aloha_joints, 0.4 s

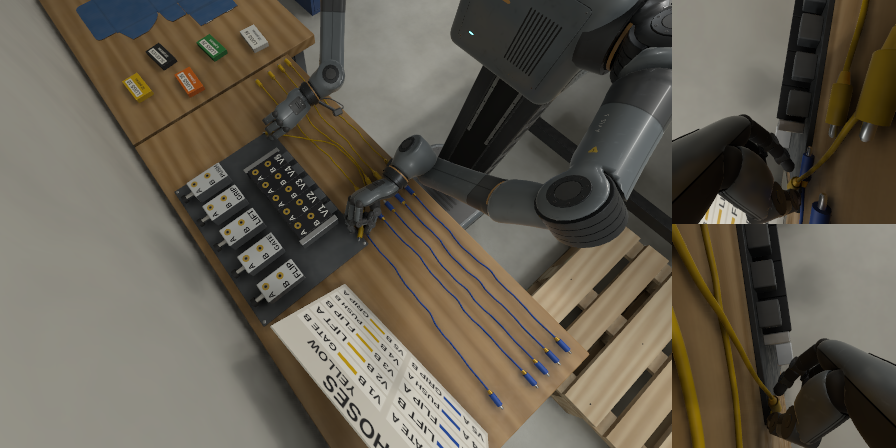R joints 21 79 -66 113 -36 -52 77, 559 -325 25, 56 -51 -65, 82 46 35, 9, tips 17 28 123, 25 65 125, 6 44 75, -13 40 66. L joints 79 38 -119 111 -2 -90 91, 555 63 27, 57 50 -66, -81 46 -35, 10, tips 16 -28 124, 25 -64 125, 6 -44 75, -13 -40 67. Torso joints 633. Base. Camera 729 240 754, -18 -29 -94, -78 62 -5
[1.373, 0.659, -2.074, 1.937, -0.034, -1.575, 1.588, 0.10, 0.016, -0.028, 0.124, 0.025, -0.064, 0.125, 0.006, -0.044, 0.075, -0.013, -0.040, 0.067, 0.375, 1.379, -1.160, 1.975, -0.636, -0.906, 1.336, 0.10, 0.017, 0.028, 0.123, 0.025, 0.065, 0.125, 0.006, 0.044, 0.075, -0.013, 0.040, 0.066, 0.633, 0.000, 0.000, 0.000]

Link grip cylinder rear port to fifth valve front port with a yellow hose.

[1.387, 0.708, -2.120, 1.962, -0.128, -1.488, 1.594, 0.10, 0.016, -0.028, 0.124, 0.025, -0.064, 0.125, 0.006, -0.044, 0.075, -0.013, -0.040, 0.067, 0.368, 1.383, -1.159, 1.965, -0.655, -0.890, 1.353, 0.09, 0.017, 0.028, 0.123, 0.026, 0.065, 0.125, 0.006, 0.044, 0.074, -0.013, 0.041, 0.067, 0.633, 0.000, 0.000, 0.000]
